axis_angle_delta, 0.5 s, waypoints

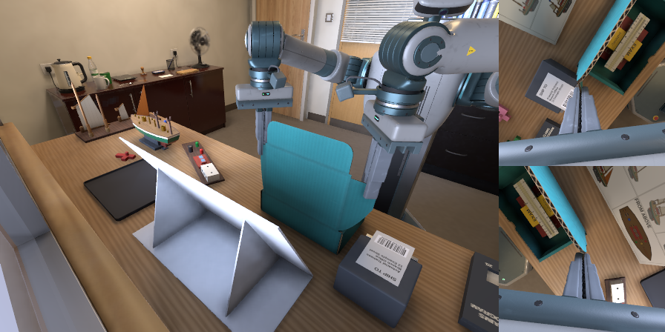R 726 -170 183, 1 0 -100, 77 -64 1, 2. L 727 108 185, 1 0 -100, -77 -64 0, 2. Base. Camera 1184 205 492, -63 -58 -52, -67 74 -1

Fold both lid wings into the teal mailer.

right position: -1.5 3.0 -0.1; rotation: 0.00 0.00 -1.00 46.7; gripper: 0.0
left position: -1.6 -3.0 -0.2; rotation: 0.00 0.00 1.00 46.7; gripper: 0.0
base: 0.0 0.0 0.0
